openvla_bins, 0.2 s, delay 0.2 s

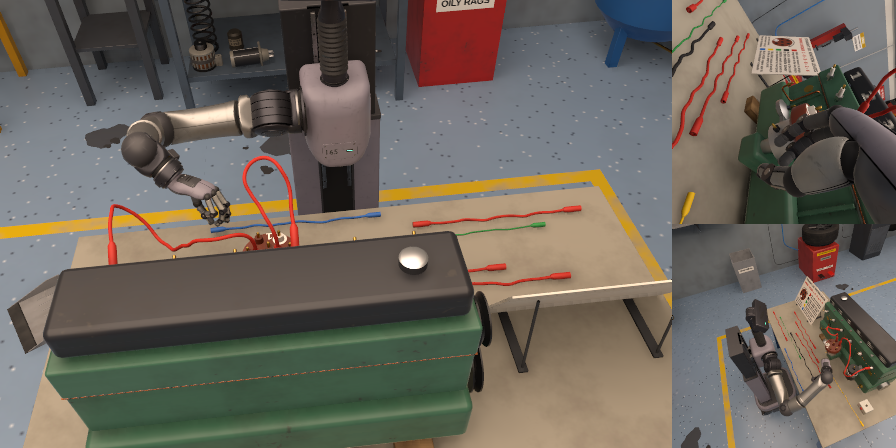R -251 -9 1246, 24 85 47, 92 -5 -38, 16, tips 16 29 105, 18 65 105, 3 51 103, -9 33 61. Base. Camera 1102, -4 -69 -72

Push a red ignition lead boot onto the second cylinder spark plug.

128 128 128 128 128 128 18 128 129 128 128 128 128 128 124 125 128 130 131 128 128 128
